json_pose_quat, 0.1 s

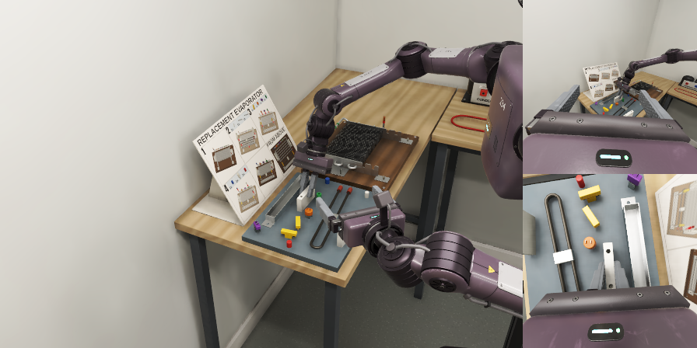R 582 -206 62, 18 41 -89, 92 -39 1, 15. L 457 275 403, 44 -90 -7, -90 -44 -2, 110. Base. Camera 467 1142 1045, 15 -82 -56, -99 -15 -5
{"right": {"position": [0.582, -0.206, 0.062], "rotation": [0.125, -0.811, -0.537, -0.194], "gripper": 0.015}, "left": {"position": [0.457, 0.275, 0.403], "rotation": [0.357, 0.617, -0.393, 0.581], "gripper": 0.110}, "base": [0.000, 0.000, 0.000]}

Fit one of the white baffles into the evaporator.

{"right": {"position": [0.582, -0.207, 0.078], "rotation": [0.124, -0.814, -0.534, -0.193], "gripper": 0.011}, "left": {"position": [0.457, 0.274, 0.403], "rotation": [0.356, 0.617, -0.394, 0.581]}}
